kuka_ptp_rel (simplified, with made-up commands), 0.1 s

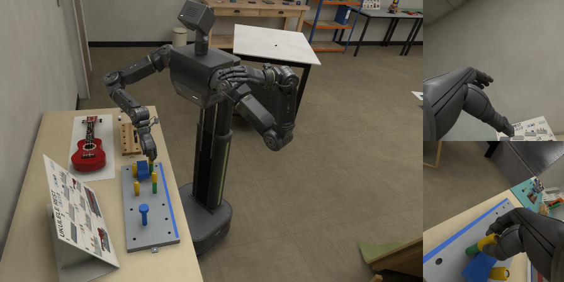R joints 65 27 -92 112 56 -50 15, 393 60 953, -1 0 -100, 27 96 -1, 16, tips 13 24 104, 21 50 105, 5 53 105, -9 36 47, -18 35 42. L joints -1 63 74 120 115 -74 19, 312 383 1432, 56 -64 -53, -66 4 -75, 81, tips 13 10 103, 18 -89 104, 3 -90 105, -11 -90 102, -24 -88 86. Torso joints 821. Base. Camera 1039 948 1844, -62 -52 -58, -69 72 9

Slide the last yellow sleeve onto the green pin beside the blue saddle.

R: PTP_REL {A1 -0.14, A2 -0.06, A3 -0.05, A4 -0.16, A5 -0.12, A6 0.11, A7 -0.06}
R: GRIP(0.5)
